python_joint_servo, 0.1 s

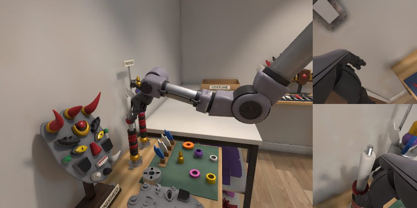R joints 27 5 78 -6 -67 57, 658 -326 225, 27 33 -91, 67 -74 -7, 20, tips 15 21 124, 22 68 125, 5 44 63, -12 43 56, -28 40 50. L joints 25 25 92 25 -80 1, 592 425 282, 0 0 -100, -100 0 0, 96, tips 15 12 123, 26 -105 124, 5 -106 125, -16 -106 122, -40 -102 103. Torso joints 650. Base. Camera 307 264 500, 35 -89 -30, -94 -34 -6
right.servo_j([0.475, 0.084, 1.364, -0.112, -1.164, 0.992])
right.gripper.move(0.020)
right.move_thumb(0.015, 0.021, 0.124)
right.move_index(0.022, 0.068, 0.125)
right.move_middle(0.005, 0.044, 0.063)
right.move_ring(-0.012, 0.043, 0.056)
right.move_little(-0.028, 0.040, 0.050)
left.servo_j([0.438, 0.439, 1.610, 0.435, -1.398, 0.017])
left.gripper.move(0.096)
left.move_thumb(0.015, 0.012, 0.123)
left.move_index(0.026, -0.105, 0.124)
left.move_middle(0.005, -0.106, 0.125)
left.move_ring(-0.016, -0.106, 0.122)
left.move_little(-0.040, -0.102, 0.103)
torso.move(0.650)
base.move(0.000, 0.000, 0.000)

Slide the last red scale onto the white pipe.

right.servo_j([0.458, 0.079, 1.289, -0.126, -1.071, 1.009])
right.gripper.move(0.005)
right.move_thumb(0.018, 0.038, 0.120)
right.move_index(0.021, 0.052, 0.120)
right.move_middle(0.005, 0.045, 0.063)
right.move_little(-0.027, 0.039, 0.051)
